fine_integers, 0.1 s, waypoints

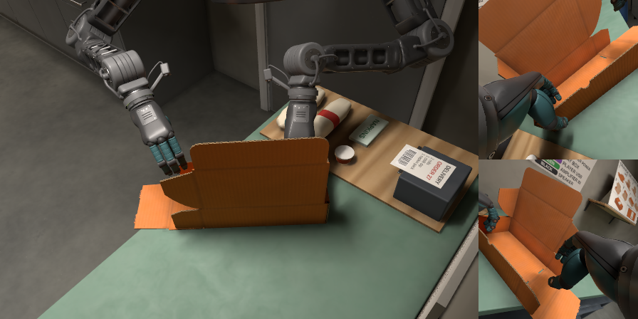R 505 -242 951, 19 24 -95, 91 31 26, 42, tips 15 18 125, 21 75 125, 4 75 125, -13 75 121. L 478 17 892, 6 -1 -100, -98 19 -6, 40, tips 15 -19 124, 21 -74 126, 4 -74 125, -12 -75 122. Base. Camera 1120 -81 1608, -67 -3 -74, 5 100 -8
50505,-24165,95115,17701,25231,4875,4157,1517,1846,12471,2105,7544,12499,390,7462,12548,-1275,7528,12146,47783,1735,89226,-19821,23910,-686,4002,1508,-1919,12426,2070,-7418,12552,423,-7424,12538,-1245,-7487,12184,0,0,0

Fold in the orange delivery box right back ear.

51116,-25713,95456,17278,25053,5821,4076,1543,1792,12408,2108,7546,12497,388,7476,12552,-1234,7445,12142,47786,1772,89226,-19823,23884,-704,4028,1481,-1899,12456,2115,-7493,12519,425,-7450,12471,-1249,-7503,12187,14,22,-4
